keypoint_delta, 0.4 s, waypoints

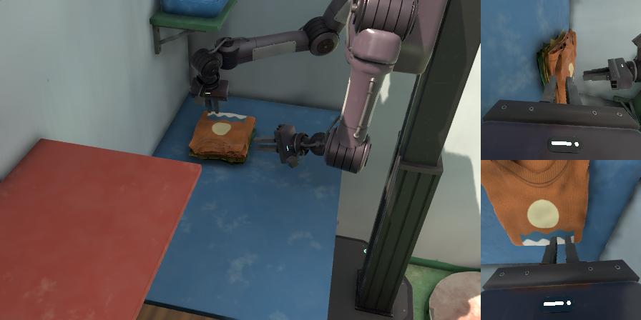R -67 871 1314, 8 95 31, -98 3 18, 13. L 76 915 1191, -86 31 40, -27 -95 16, 17. Base. Camera 987, 1 64 77, 100 -2 0

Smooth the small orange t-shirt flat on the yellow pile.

R569508512493505484493504484 L501500500499500500499500500 B500500500
